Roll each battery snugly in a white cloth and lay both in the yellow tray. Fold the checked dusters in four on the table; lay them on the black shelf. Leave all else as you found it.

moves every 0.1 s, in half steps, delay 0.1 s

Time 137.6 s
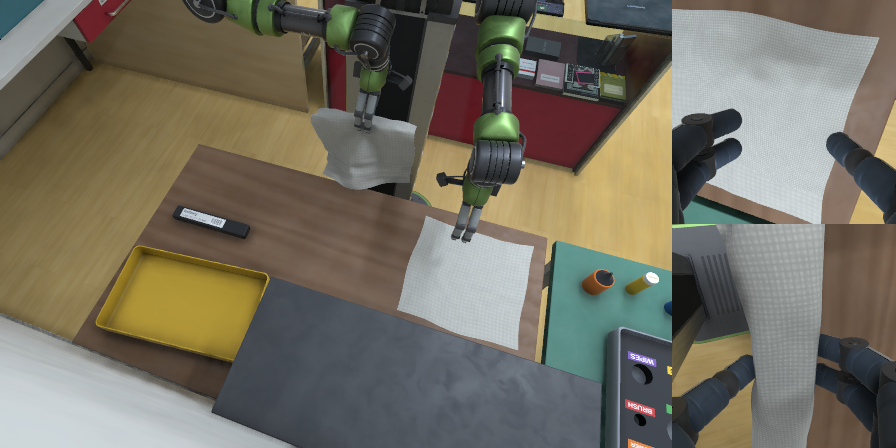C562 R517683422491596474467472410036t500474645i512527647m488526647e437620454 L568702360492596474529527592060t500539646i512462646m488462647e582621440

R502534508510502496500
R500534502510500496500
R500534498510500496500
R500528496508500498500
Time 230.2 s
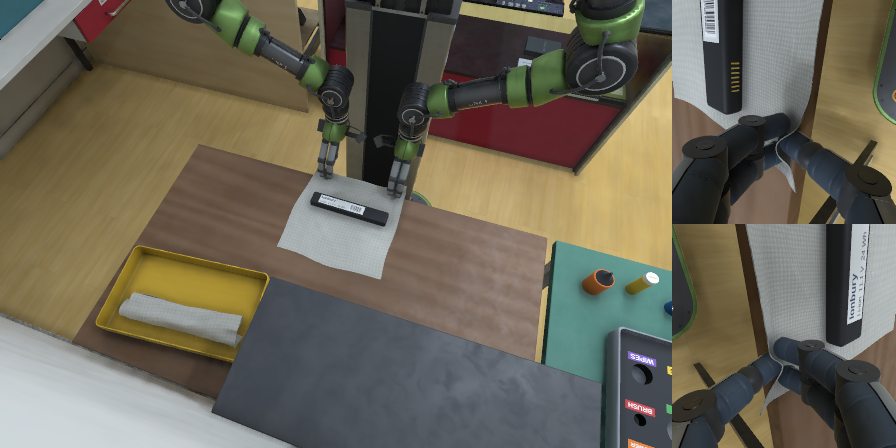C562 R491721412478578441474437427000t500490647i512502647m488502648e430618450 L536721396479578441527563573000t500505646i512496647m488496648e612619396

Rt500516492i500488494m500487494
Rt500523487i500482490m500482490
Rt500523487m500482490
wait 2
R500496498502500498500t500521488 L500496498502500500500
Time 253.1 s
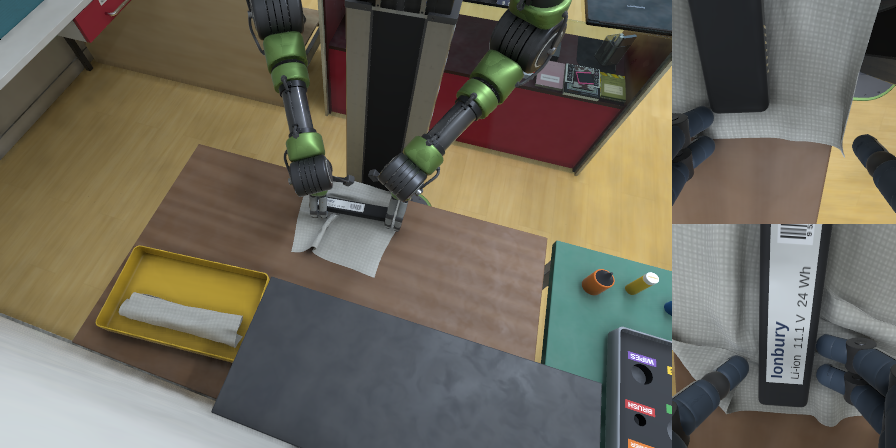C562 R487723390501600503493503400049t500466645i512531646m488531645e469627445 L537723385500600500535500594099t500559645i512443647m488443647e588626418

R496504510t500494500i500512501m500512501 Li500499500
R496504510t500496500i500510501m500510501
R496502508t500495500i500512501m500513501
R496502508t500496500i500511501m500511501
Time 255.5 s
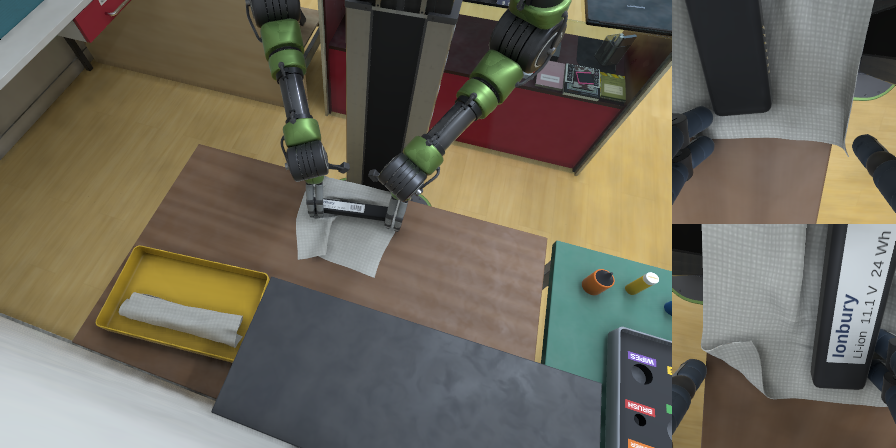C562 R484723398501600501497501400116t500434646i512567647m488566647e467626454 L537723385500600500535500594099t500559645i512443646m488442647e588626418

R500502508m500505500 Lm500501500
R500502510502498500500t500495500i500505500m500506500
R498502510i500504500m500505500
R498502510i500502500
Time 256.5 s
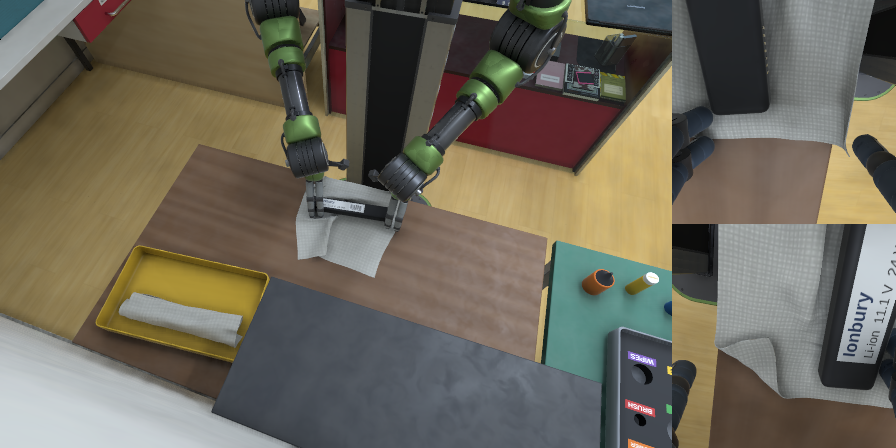C562 R484723400501600501498501400126t500427645i512574646m488574646e467626456 L537723385500600500535500594099t500559645i512443646m488442646e588626418

R500498502t500502501m500496502 L500498502500500500500t500499500m500502500
R500492502500500500500t500506502i500494502m500493502 L500494502
R500484502t500512503i500491503m500490503 L500484500498500500500t500497501i500502501m500503501
R500474502498500502500t500518504i500486504m500485504 L500474500t500493501i500506501m500505501
R500468500496500502500t500515503i500488503 L500466500496500502500t500498500i500501500m500502500
R500462498494500502500t500517501i500485502m500486502 L500464498496500502500t500493500i500506500m500506500
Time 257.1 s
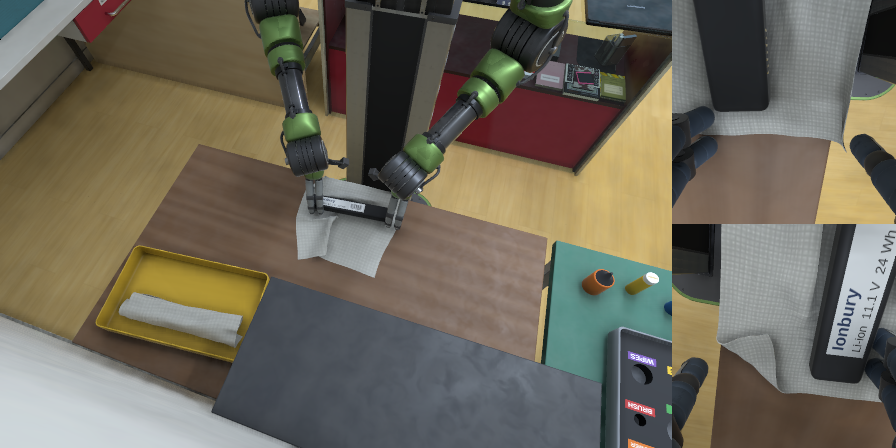C562 R484721400501600501498501400110t500438649i512566649m488564649e466626457 L537721385500600500535500594094t500556646i512444647m488445647e589626418

R500464496t500508500i500492501m500493500 L500466498496500502500t500499499i500501499m500502499
R500472494496500500500t500510499i500491500m500491500 L500472496t500496500i500503500m500503500
R498482492t500504499i500495499m500496499 L498482494498502500500t500489500i500508500m500508500
R498490488t500508498i500492499m500493499 L496490490t500498500i500502500m500502500
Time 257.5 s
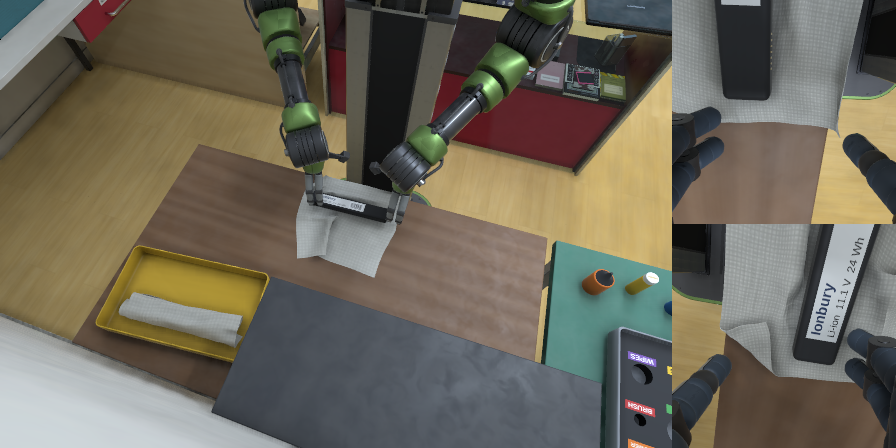C562 R484715399500600498498498400083t500453650i512553650m488552650e466625460 L537715384499600498535503594085t500551646i512448647m488449647e592625420

R496494484t500485496i500508496m500509496 L494494484t500493500i500506500m500507500
R496496478i500510497m500510497 L492496480t500503500i500501500m500499500
R494498476t500487497i500508497m500508497 L490498476t500499500m500501500
R494498472i500502499m500502499 L488498472t500502500i500501500
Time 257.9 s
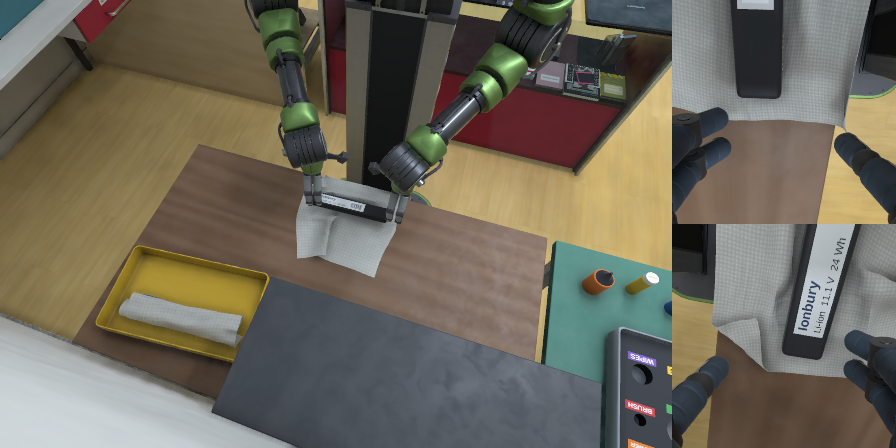C562 R483714397500600498498498400090t500447647i512554648m488554648e466625459 L536714382499600497536503593074t500545646i512453647m488455647e590625420

R491498468t500501500 L485498468500502500500t500498500m500501500
R491498464t500510501i500493501m500493501 L483498466t500494500i500505500m500505500
R489500462500498500500t500505500i500495500m500495500 L483498464t500499500i500501500m500501500
R489498460 L481498462498502500500t500492499i500506500m500507500
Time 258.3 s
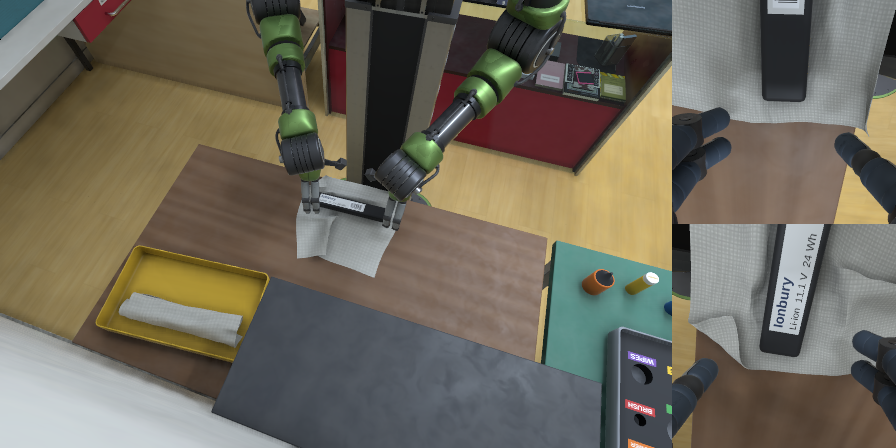C562 R482714392500600498498498400093t500445646i512555647m488555647e468626455 L534714377499600497537503593072t500544646i512455647m488455647e587626417

R489500462t500502500i500496500m500496500 L481500462t500498500i500503500m500503500
R489498460t500504500i500498500m500498500 L481498460498502500500t500495500i500504500m500504500
R489500460t500510500i500494500m500494500 L481500462500502500500t500490499i500508499m500508499
R489498460t500501500i500500499m500500499 L481498462t500498500i500501500m500501500
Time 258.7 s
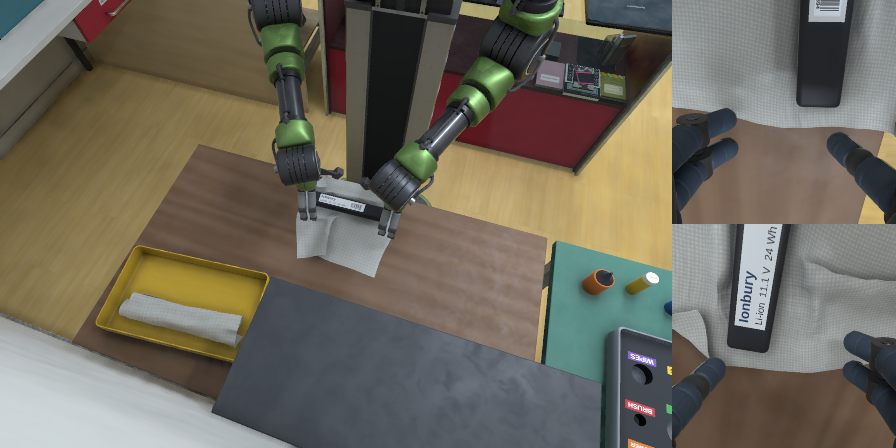C562 R480714385500600498498498400083t500450646i512549647m488549647e469627449 L531714370499600497537503593063t500540646i512459647m488460647e582627413

R491500460t500506500i500494500m500494500 L481500464500502500500t500495499i500505499m500505499
R491500458t500501500i500497500m500497500 L481500462500502500500t500504500i500500501m500499500
R489504456502498502500t500505500i500495500m500495500 L479504460502504500500t500502500i500502500m500501500
R489506452i500495500m500495500 L477506456
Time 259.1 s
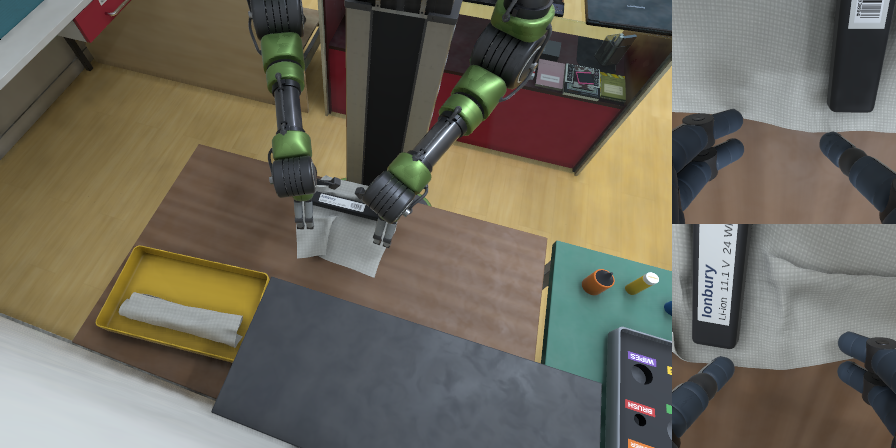C562 R479714378500600498498498400072t500456646i512545647m488545647e470627442 L528714364499600497538503592053t500534645i512464646m488464646e577627408

R489510450504500500500t500506500 L475510454504502498500t500498500m500501500
R489514452504500500500t500503500 L475512456504502498500t500493500i500504500m500504500
R491516458504500500500t500505500i500495500m500495500 L477516462504502498500t500498500i500502500m500501500
R493518468i500495500m500495500 L482518472t500493499i500507499m500506499
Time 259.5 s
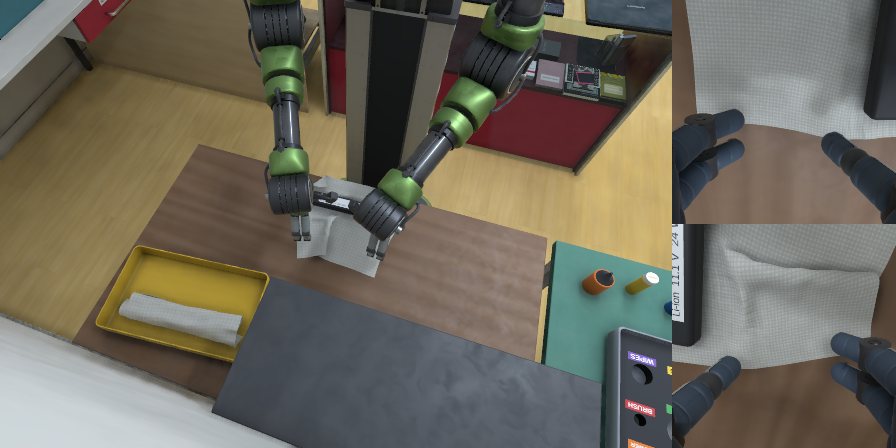C562 R477715370500600500499500400063t500461646i512541647m488541647e471627433 L524715357499600499540501592052t500534645i512465647m488465646e570627401

R498522478502500500500t500504500i500495500m500495500 L488522482t500502500i500501500m500501500
R498528488i500498500m500498500 L494528492
R500530496t500509498i500494499m500494499 L498528498
R500526500t500501500i500497500m500497500 L500528500
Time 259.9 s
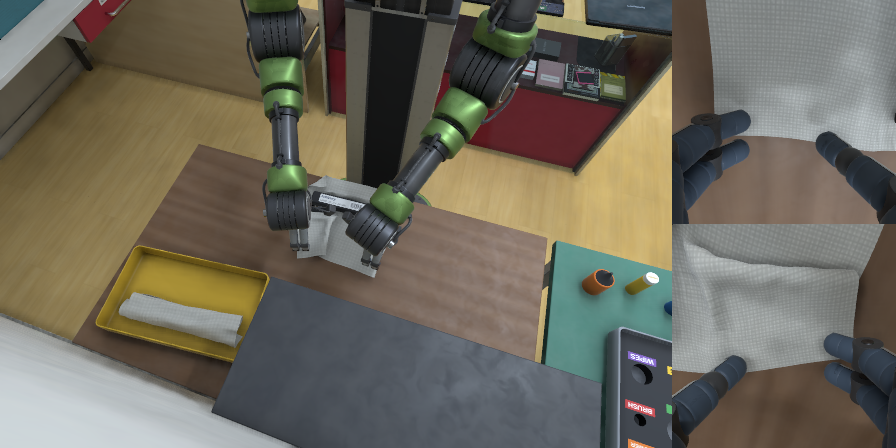C562 R476719366500600501499501400055t500465646i512536647m488536647e471626425 L521719353500600500541500591047t500532645i512468646m488468646e565626395

R500520502t500505499i500496499m500496499 L498520500500500500500
Rt500497500i500500501m500500501
Rt500498500 L500504502
Ri500501501m500501501
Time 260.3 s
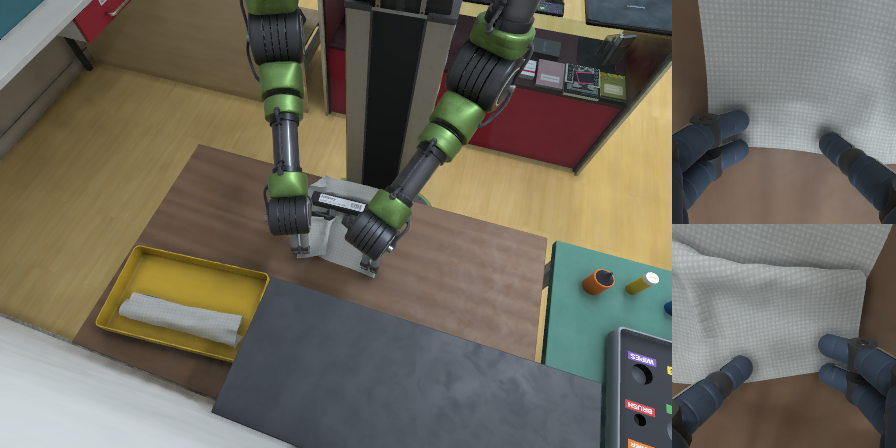C562 R476723365500600501499501400046t500469645i512532646m488532646e471626423 L521723352500600500540500591049t500534645i512468646m488468646e564625393

hold
Ri500502500
Rm500502500 Lm500499501
R498504502502502500500m500502501
R496502504502504500500i500502501 L502502502
R494502506502508500500 L502502502502498498500
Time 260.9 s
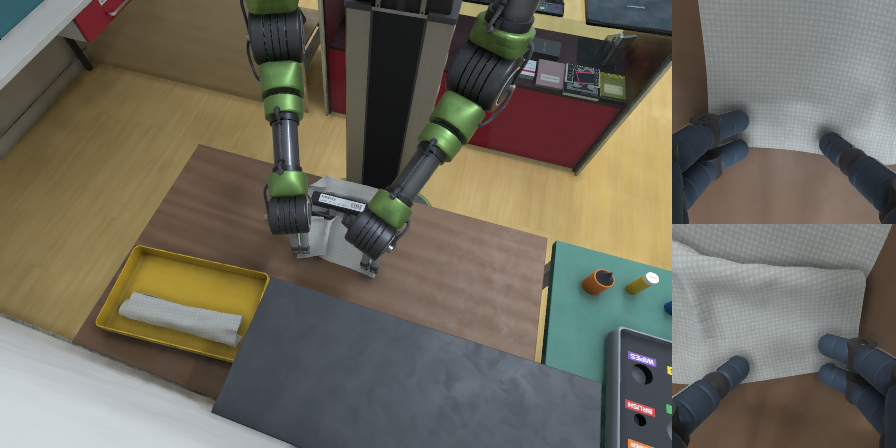C562 R476723365500600501499501400049t500467645i512532646m488532646e471626423 L521723352500600500540500591049t500534645i512467646m488467646e564625393

R490502508500510500500i500502501m500502501 L504502500
R486502510500514500500m500502501 L504502500502496500500i500499501
R484502512502516500500 L504500500500496500500
R484502512502518500500 L506502500500494500500
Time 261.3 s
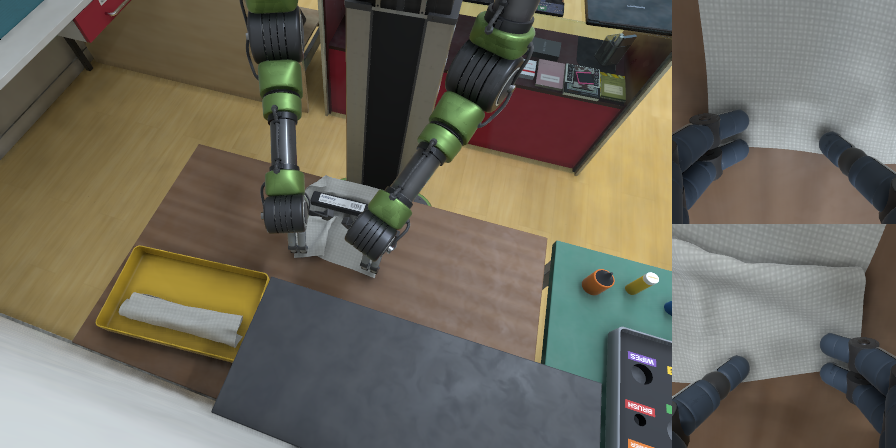C562 R474722366500600500494500400050t500467645i512534647m488533647e471626424 L521723352500600500540499592049t500534645i512467646m488468646e563625393

R484502512502518500500m500501500 L506502500
R482502512502518500500 L506502500500494498500
R482502512502518500500 L506502500m500498500
R482502512502518500500m500499500 L506502500502494498500
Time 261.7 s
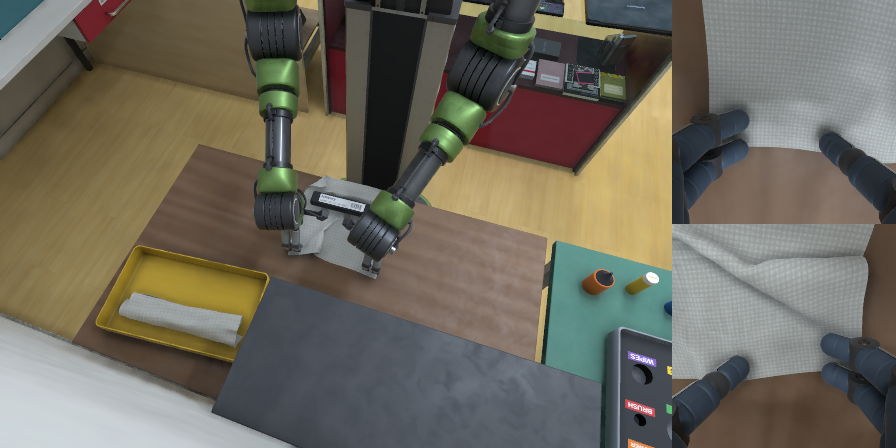C562 R472722367500600501484501401051t500467645i512534647m488534647e470626426 L521723352500600500537500593050t500534645i512467647m488467647e564625393

R482502512500518500500i500499500 L506502500
R482502514500518500500 L506502500502496500500
R484502514500518500500 L506502500500496500500
R486502512502516500500 L504502500500496500500i500498500
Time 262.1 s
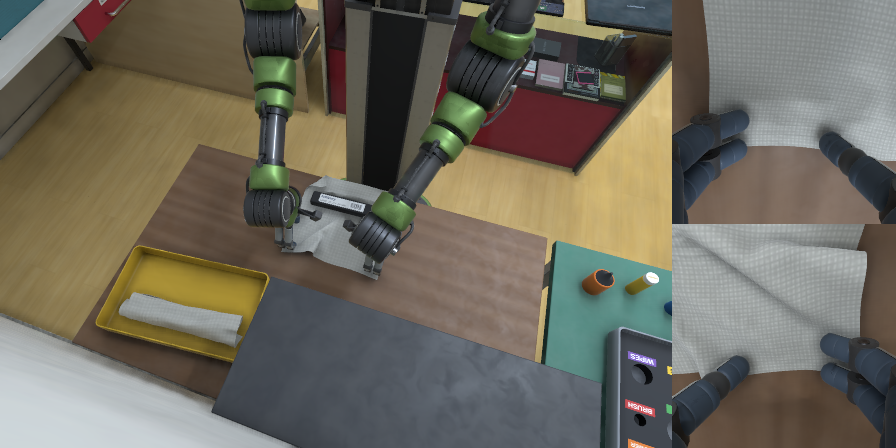C562 R469722369501600501475501403050t500467645i512534647m488534647e470626428 L522723351500600500535499594050t500534645i512467647m488466647e564625393

R486502510502514500500 L504502500m500500501
R488502508502512502500 L504500500502496500500
R492502508502510502500
R496502506 Li500499500
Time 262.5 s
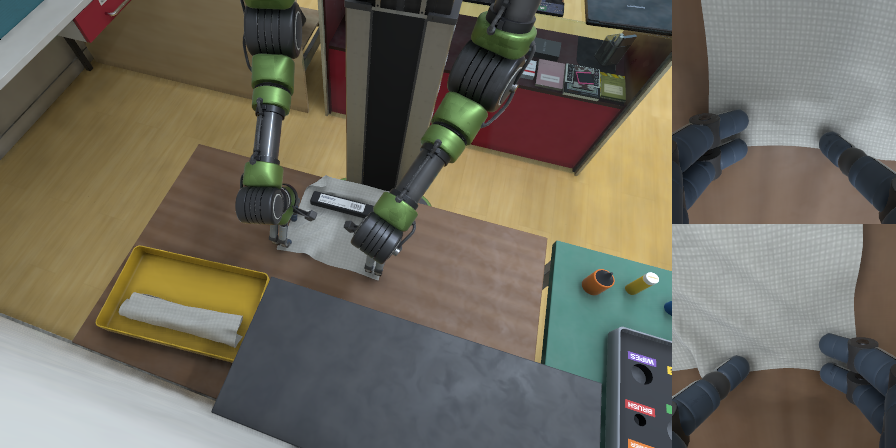C562 R467722370500600501467501406050t500467645i512533647m488533647e469627429 L522723351500600500533500594050t500534645i512467647m488467647e564626393

R498502504500504500500 L502502502i500501500
Lm500499500
hold
Ri500501500
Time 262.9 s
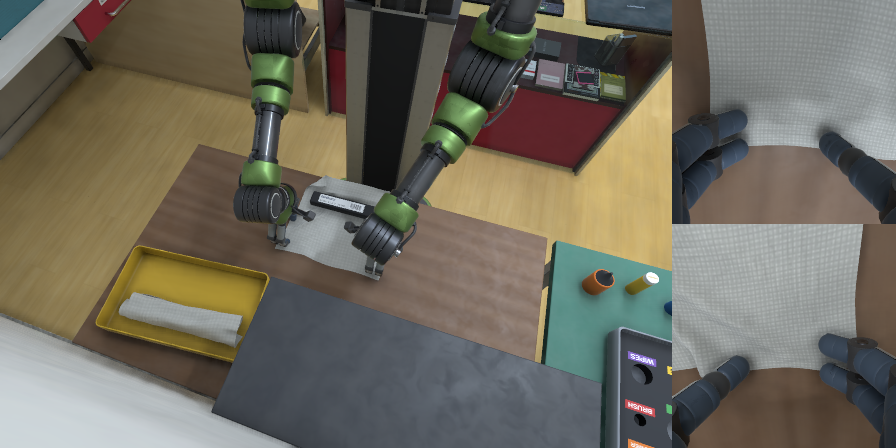C562 R466722371500600501465501406049t500467645i512532647m488533647e469627430 L522723351500600501533499595050t500534645i512466647m488467647e564625393

Lm500499500
R500498504 L504496502
R500488504500500500500 L506488502498500498500
R502476504498500500500 L508476502496500500500
R506462504494500502500 L508462504492500502500
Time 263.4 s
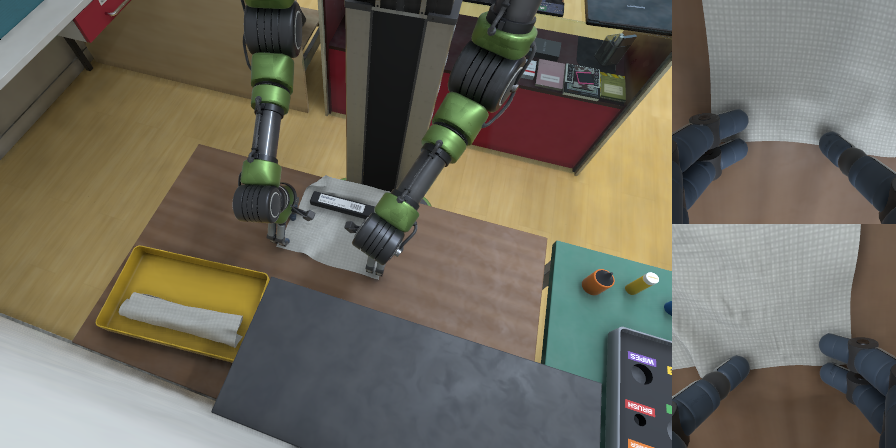C562 R466722371500600501464501407050t500467645i512533647m488533647e469627430 L523722351500600500533500595050t500534645i512467647m488467647e565626393

R512458506 L514458504492500502500m500501500
R516460508496500502500 L520462506490500502500
R524468510t500499500 L530470507490500502500
R532476513498500500500 L538478511490500504500
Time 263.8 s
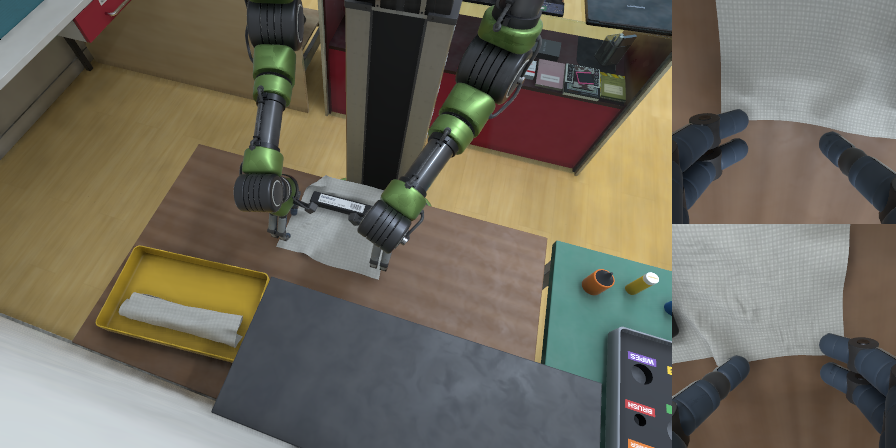C562 R468715372499600498465498407050t500467645i512533647m488533647e470627435 L525716351499600496533505594050t500534645i512467647m488467647e569627399

R544482517 L550482519490500504500
R554484523500498500500 L558486525490500504500
R560486527 L565488531490500502500t500499500i500501500
R567490529500498500500 L567490535490502502500
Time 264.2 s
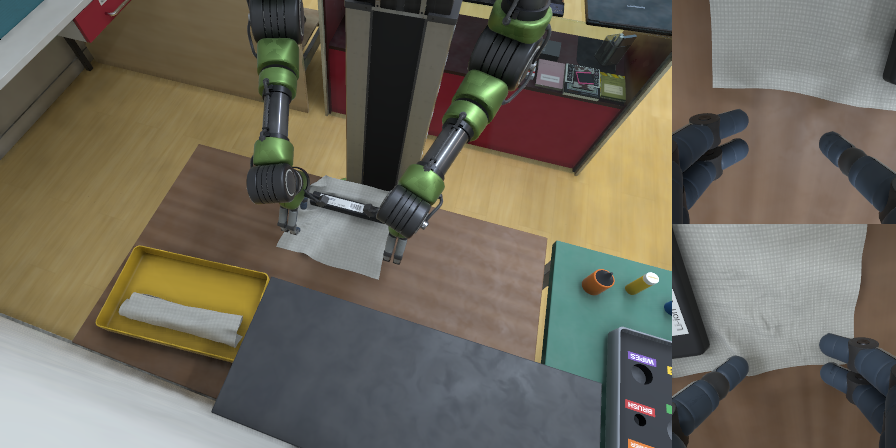C562 R475712374499600498465497406051t500466645i512533647m488533647e470627440 L533713354497599490532510594050t500534645i512467647m488467647e576627408

R566492527 L565492539490502502500
R567494529500498498500 L561494541492502502500
R562496527t500499500i500501500m500501500 L555496541492500502500i500501500m500501500
R556498525 L549498543492500502500
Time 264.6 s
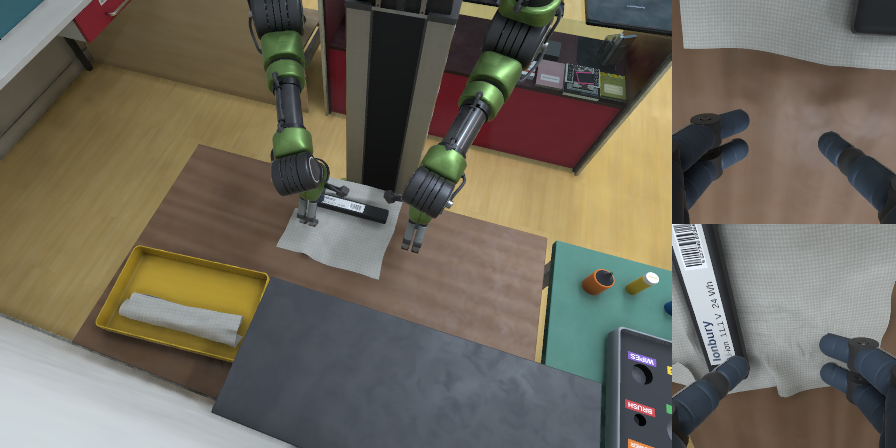C562 R486711378498600498466497406051t500466645i512533647m488533647e470627444 L544711360495599485533516593049t500533645i512467647m488467647e584626419

R554498523 L545500545t500498500i500502500m500502500
R552500523500498500500 L541500549494500502500t500499500i500501500m500501500
R552500523i500501500m500501500 L539498551494500502500t500498500i500502500m500502500
R550500521502498498500 L537498553494500502500t500500501i500501500m500501500
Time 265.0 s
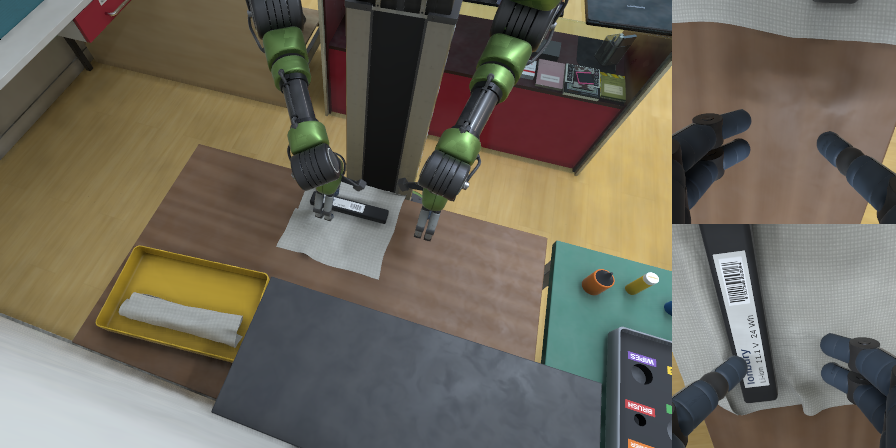C562 R495711382498600498467497406052t500465645i512534647m488534647e469627446 L551711367494598482533519592046t500532645i512469647m488469647e589624429

R546500521 L535498553494500502500
R542500519502498498500t500499500 L531500551494500500500
R536502515 L525500546t500499500
R528502511 L519500536496500500500
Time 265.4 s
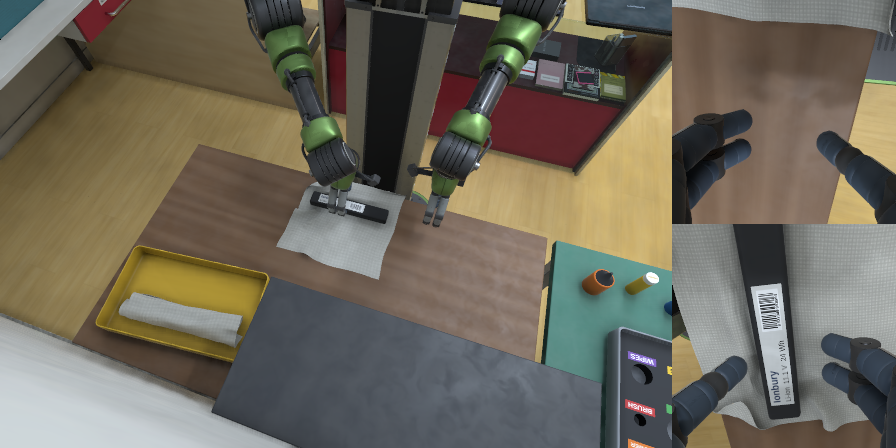C562 R502711385499600498467498405053t500465645i512534647m488535647e468627446 L556711375493597478533523592046t500532646i512469647m488469647e594620438

R518502508 L512500524
R510500506 L506500514
hold
hold
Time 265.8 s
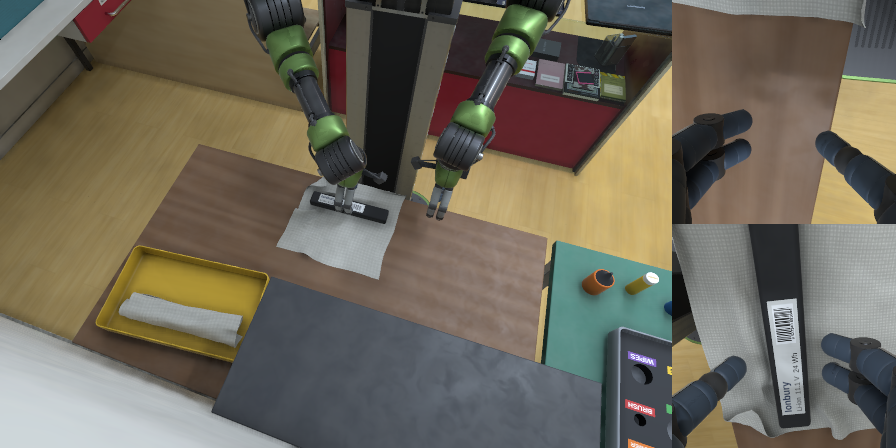C562 R505711386499600499468498405053t500464645i512534647m488535647e468627445 L558711379493597477533524591045t500531646i512469647m488469647e597618442

hold
R500504500
R500506498502500500500t500501500i500499500m500499500
R498512498502498498500i500499500
R498518498
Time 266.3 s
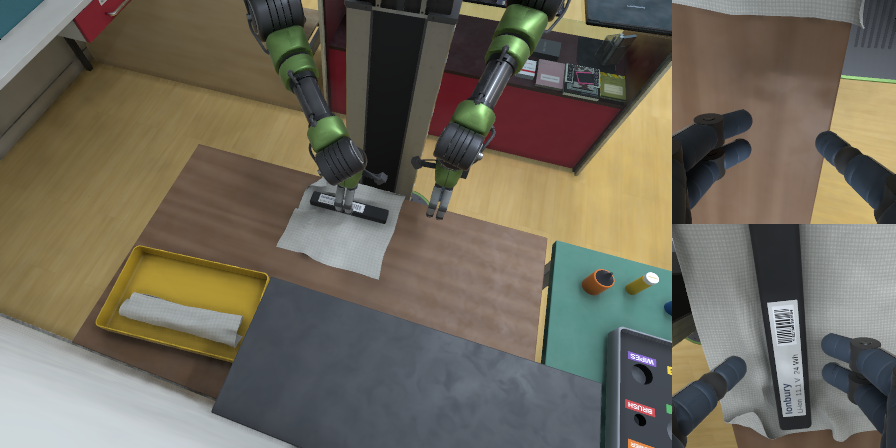C562 R506712386499600499468499405053t500465645i512534647m488534647e468627445 L558711379493597477533524591045t500531646i512469647m488469647e598618443

R498524498t500504500i500497500m500497500
R500526498502498500500t500500501i500499500m500499500
R500528498t500503500i500497500m500497500
R500528498t500501500i500499500m500499500
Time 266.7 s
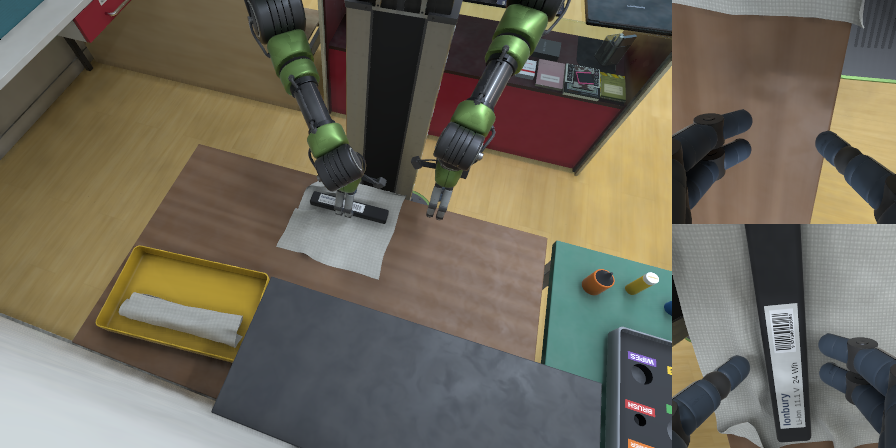C562 R505716386500600500469500405049t500466645i512533647m488533647e469627443 L558711379493597477533524591045t500531646i512469647m488469647e598618443

R500526500t500501500
R498524502
R500520502
R500514500
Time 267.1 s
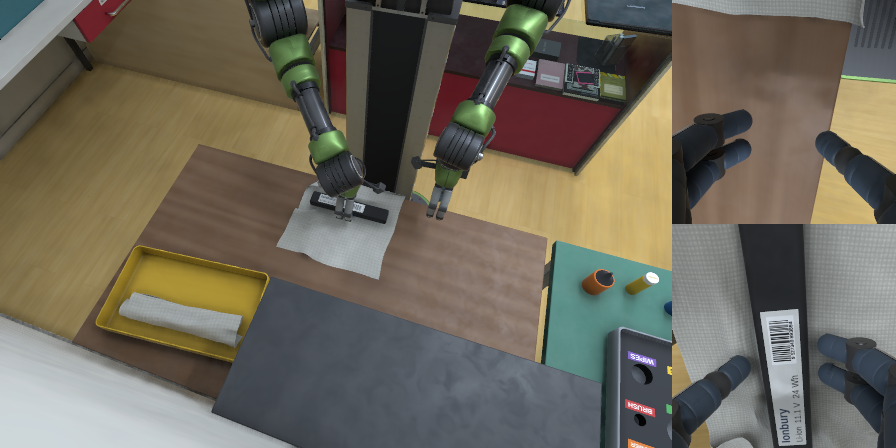C562 R505720386500600501469501405048t500467645i512532647m488532647e470627441 L558711379493597477533524591045t500531646i512469647m488469647e598618443

hold
hold
hold
Rt500504500i500496500m500495500
R500500502t500512500i500488500m500488500
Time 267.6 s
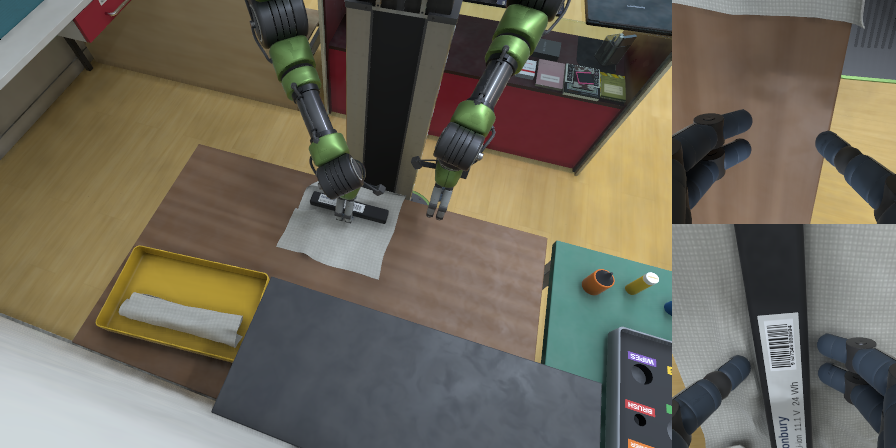C562 R505722386500600501469501405048t500467645i512532647m488532647e470627440 L558711379493597477533524591045t500531646i512469647m488469647e598618443

Rt500512500i500488500m500488500
Rt500502500i500499500m500498500
Rt500508498i500493498m500493498
Rt500515495i500488496m500487496
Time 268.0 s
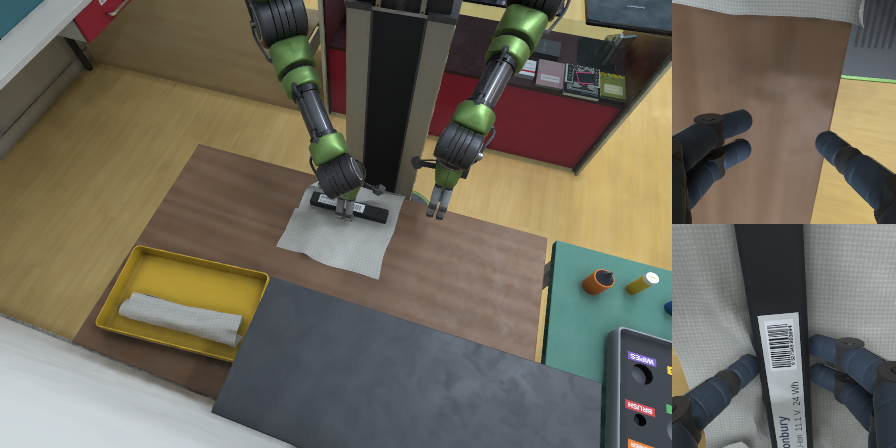C562 R505722386500600500469500405035t500474646i512525647m488525647e470627440 L558711379493597477533524591045t500531646i512469647m488469647e598618443

Rt500519493i500485495m500484495
Ri500485496
hold
Rt500517494
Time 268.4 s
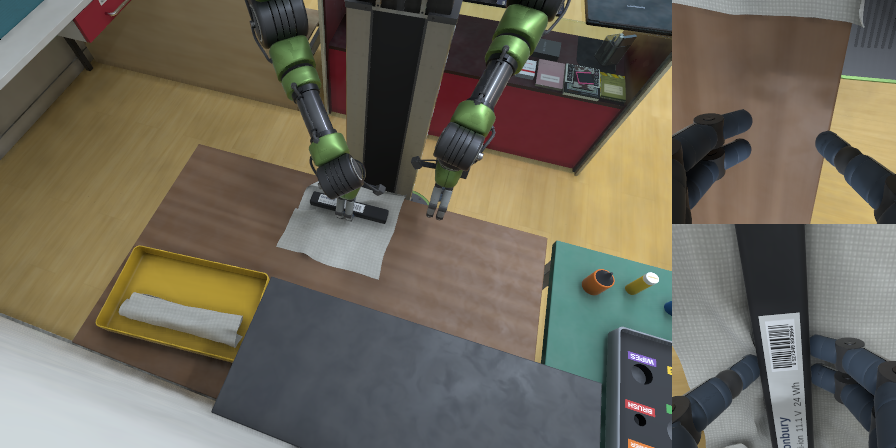C562 R505722386500600501469500405032t500476645i512524647m488524647e470627440 L558711379493597477533524591045t500531646i512469647m488469647e598618443

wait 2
R498492500
R496486498
R496484496
R494488492500502500500
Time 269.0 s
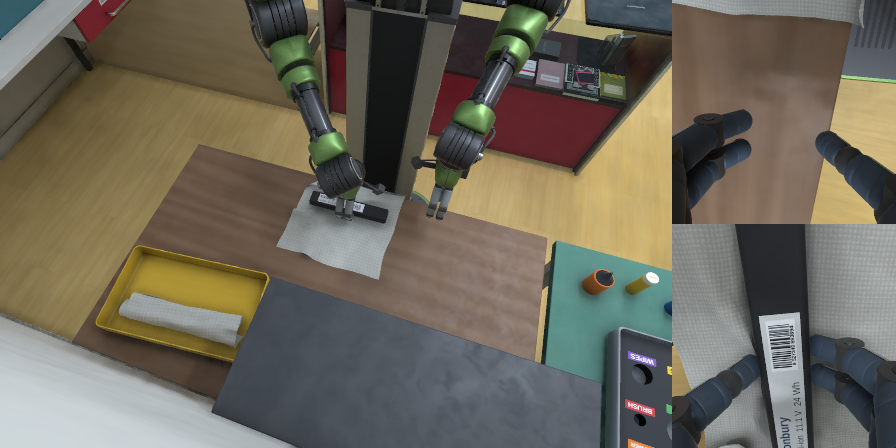C562 R505721385500600500469500405032t500476645i512524647m488524647e470627440 L558711379493597477533524591045t500531646i512469647m488469647e598618443

R492492490500504500500
R490494484498506500500
R492498486
R494502488498504500500
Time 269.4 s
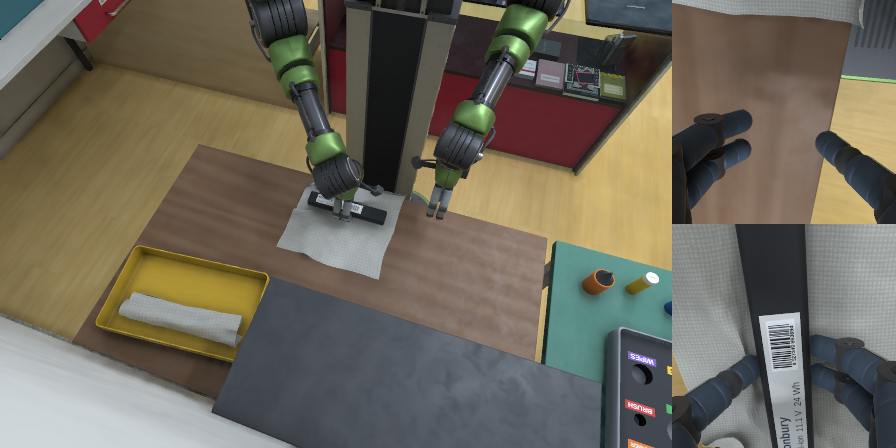C562 R504719384500600500467500406032t500476645i512524647m488524647e470627440 L558711379493597477533524591045t500531646i512469647m488469647e598618443

R496510494
R496514496
R498512500
R498506500
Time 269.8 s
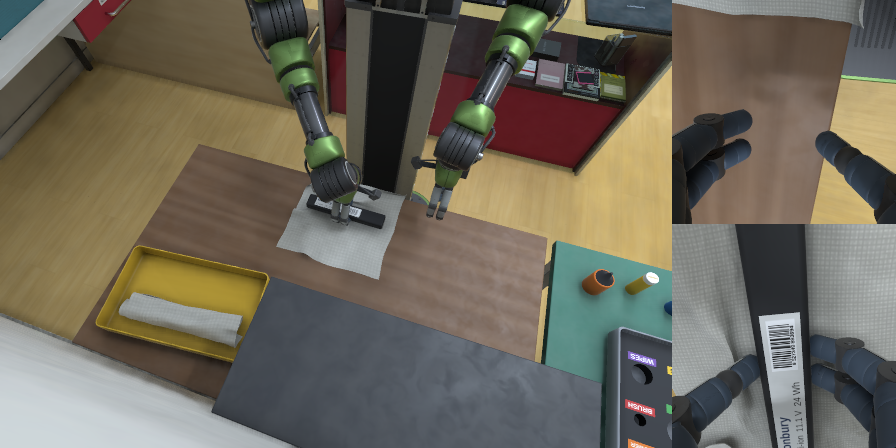C562 R503721382500600500466500406032t500476645i512524647m488524647e471627439 L558711379493597477533524591045t500531646i512469647m488469647e598618443

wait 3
Rt500509497i500493498m500492498
Rt500501500i500499500m500499500
Rt500499500i500502500m500502500
Rt500498500i500503500m500503500
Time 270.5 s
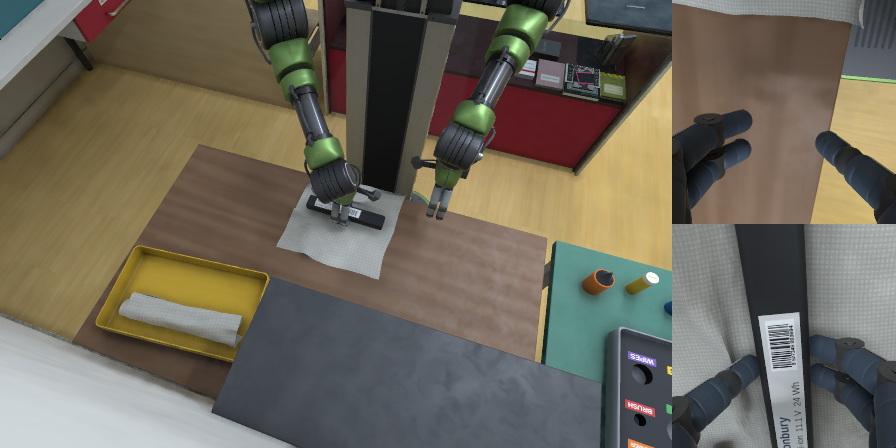C562 R503722382500600500466500406033t500475645i512525647m488525647e471627438 L558711379493597477533524591045t500531646i512469647m488469647e598618443

Rt500497500i500504500m500504500
Rt500494500i500505500m500505500
hold
hold
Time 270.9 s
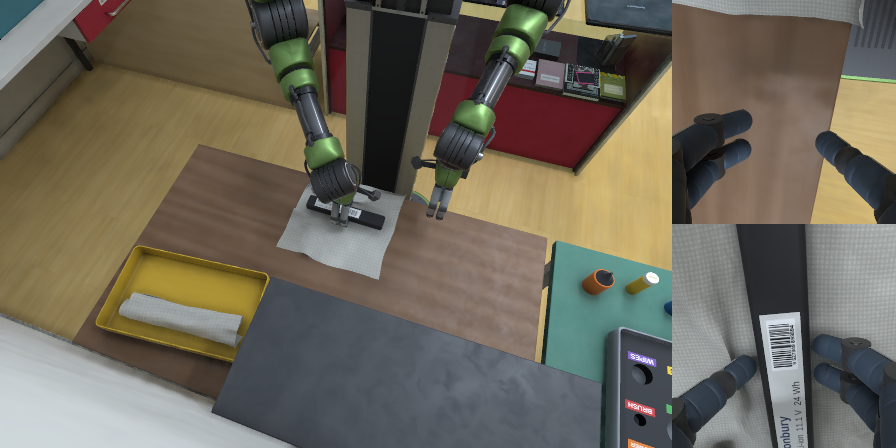C562 R503722382500600500466500406042t500470645i512530647m488530647e471627438 L558711379493597477533524591045t500531646i512469647m488469647e598618443

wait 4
R500494500
R500486502 L500500504
R500474502498500500500 L498500506500502502500
R500464504496500502500 L498500508498502502500
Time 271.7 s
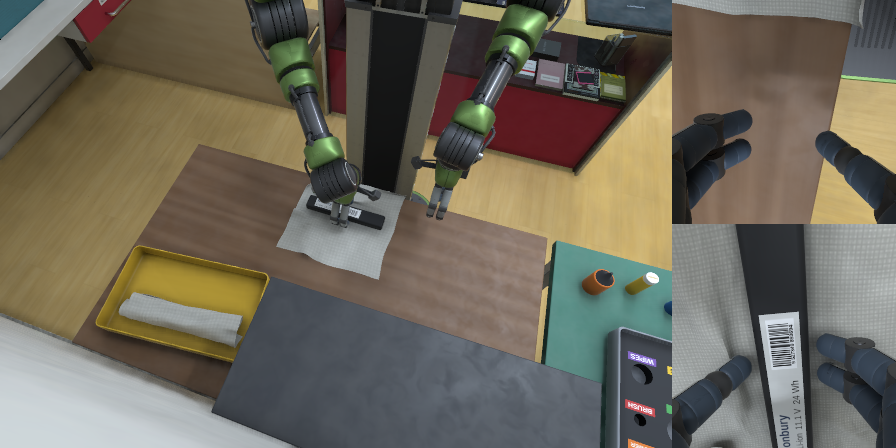C562 R503721382500600500466500406046t500468645i512531647m488531647e471627439 L558711379493597477533524591045t500531646i512469647m488469647e598618443

R500460504494500502500 L496500508
R498464504492500502500 L494500512496500502500
R494474508492500504500 L488500514496500502500
R492486514490500504500 L484500516496500502500
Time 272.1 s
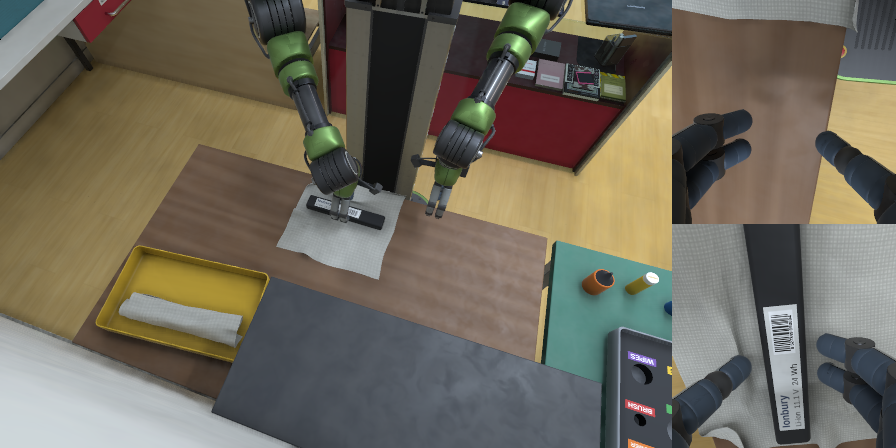C562 R503715382499600497466497406046t500468645i512531647m488531647e469627443 L558712380492597476533525591045t500531646i512469647m488469647e599617443

R486492522488500504500 L476502520496500502500
R481496532488500504500 L470504525496500502500
R475498540486500504500 L465506529496500502500
R473498546486500504500i500499499m500499499 L461506531494500502500
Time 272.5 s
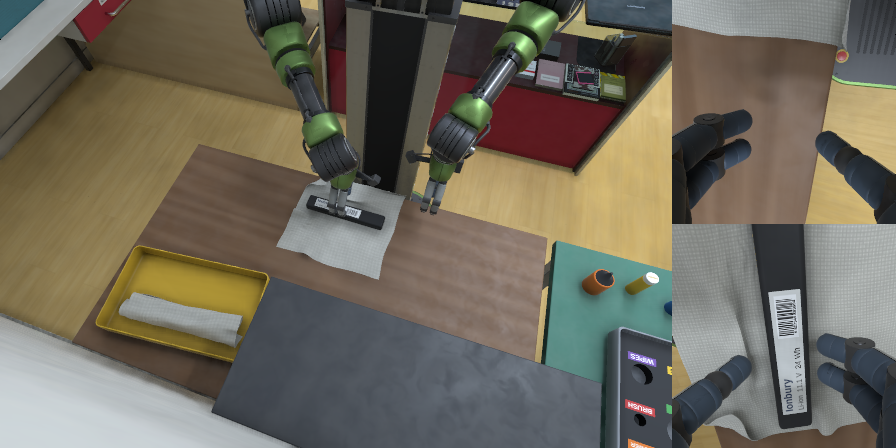C562 R501713385497600491466490406046t500468645i512531647m488531647e467627449 L555712383491596474533528590045t500531646i512469647m488469647e605616440

R471498551486500504500 L457506533
R471498551486500506500 L457506533496500504500
R471500551486500506500 L459506533496500504500
R475502548486500506500 L463508533496500504500
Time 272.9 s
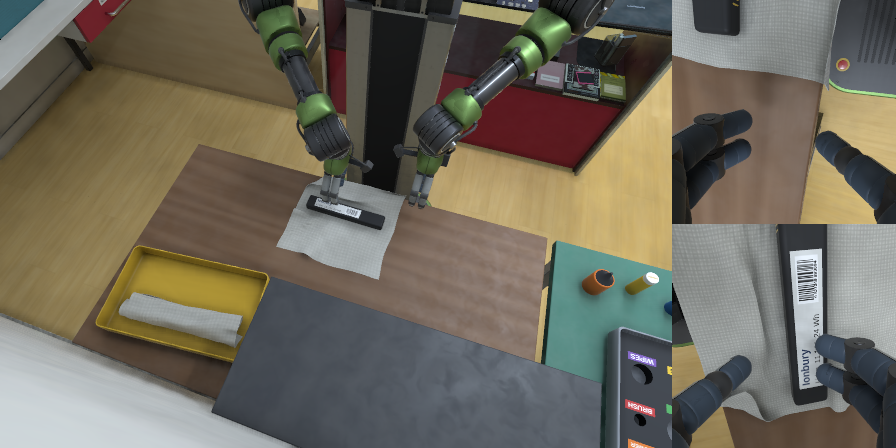C562 R496713393494598483466482408045t500468645i512530646m488530646e462625460 L548713388490595471532531590045t500531646i512469647m488469647e612617431

R479504546486500504500 L465508531496500502500
R483506544486500504500 L467508529496500502500
R485510544486500504500 L471510529496500502500
R487512544486500504500 L473510528494502502500
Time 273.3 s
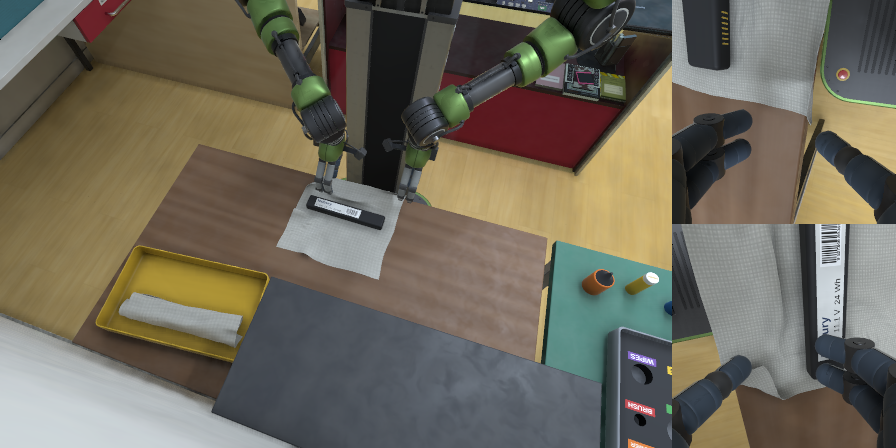C562 R493713400491596475467474409045t500468645i512530646m488530646e456622469 L542714393489594469532533589045t500531646i512469647m488469647e615618421

R489514542486500504500 L475510528
R491514538488500504500 L476510524496500502500
R493512530490500504500 L482510520498500502500
R494508522 L488508516498500502500
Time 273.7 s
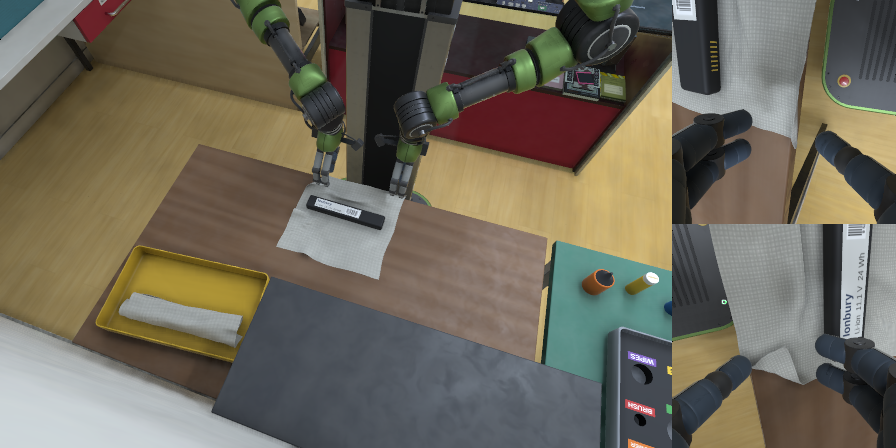C562 R491715407488594468468466412045t500468645i512530646m488530646e448618473 L538716397488593466532536587045t500531646i512469647m488469647e615619413

R496504514496500500500
hold
hold
hold
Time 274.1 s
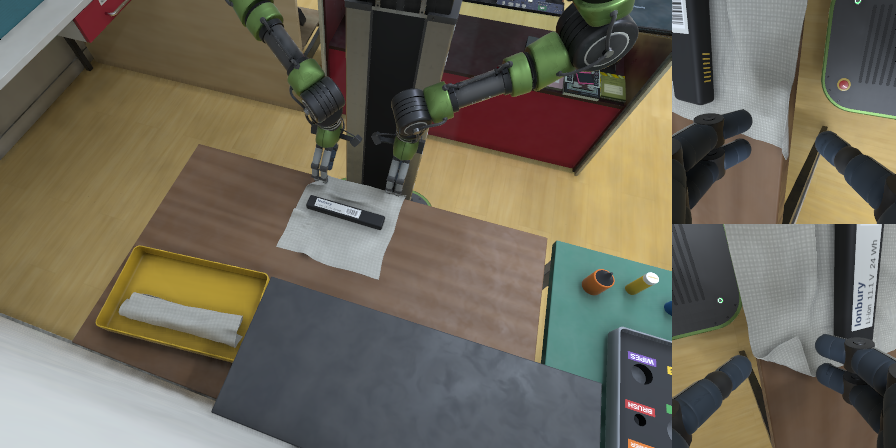C562 R490716410487593465468463413045t500468645i512530646m488530646e444617473 L536717399487593465532537587045t500531646i512469647m488469647e614619411

hold
hold
hold
L498500500
L498500498
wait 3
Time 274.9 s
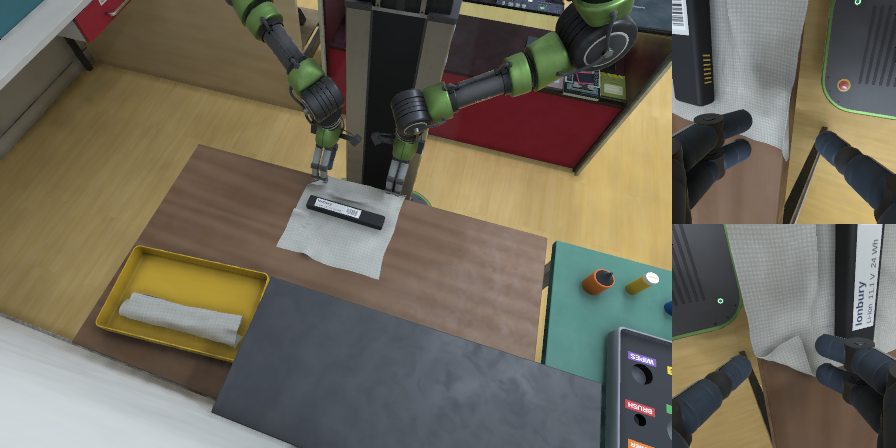C562 R490716410488593465468463413045t500468645i512530646m488530646e444617473 L536717399487593465532537587045t500531646i512469647m488469647e614619411

R500502498502500500500i500501500m500501500 L500500498
R500504494504500500500t500499500i500502500m500502500 L500502496
R498508492506500498500 L500506492
R498512490508500498500t500497500i500503500m500503500 L498508488t500501500
R498514488510500498500 L498512486
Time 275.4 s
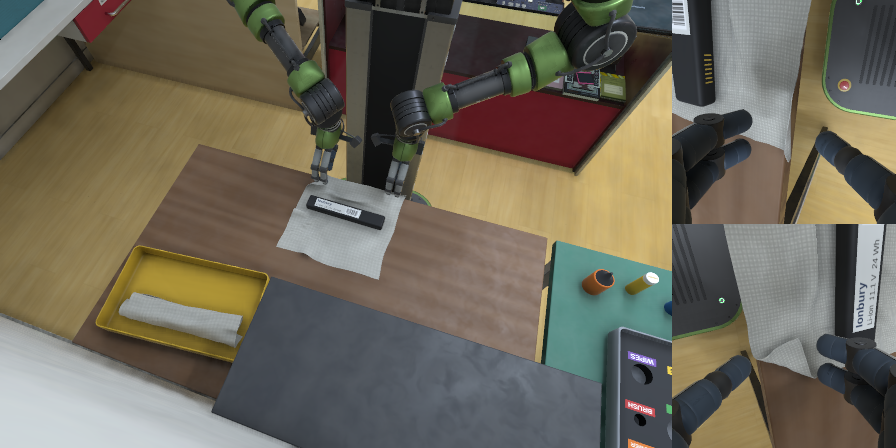C562 R490717409488594467468465412047t500467645i512531646m488531646e446618473 L536717398487593465532537587045t500531646i512469647m488469647e613619411

R498516488510498498500t500497500i500503500m500503500 L498512486
R498520492510498498500 L498514490
R498522496508500498500 L500516492i500499500m500499500
R500524498506500498500t500499500 L500518494
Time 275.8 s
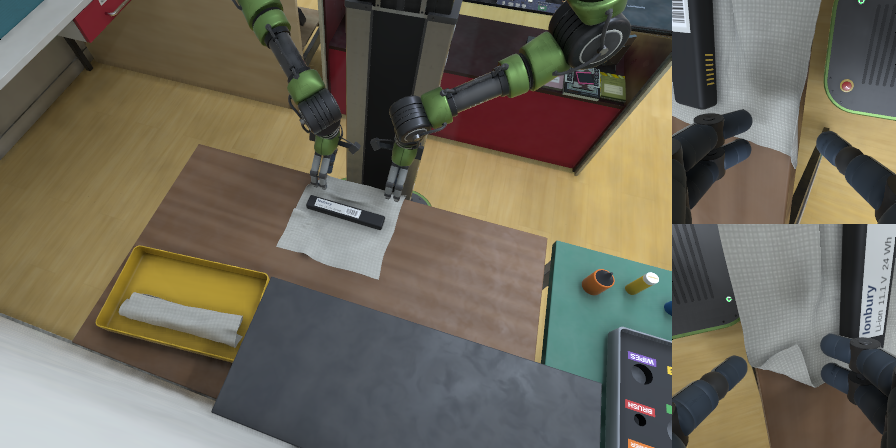C562 R489720407490595472468470410053t500465645i512534646m488534646e451619472 L535719396487593465532537587046t500532646i512469647m488469647e612620413

R500524500506500498500 L500518496
R502520502 L500518498
R502514506498500500500t500501500 L500516498
R504510514492500504500 L500514498498498500500
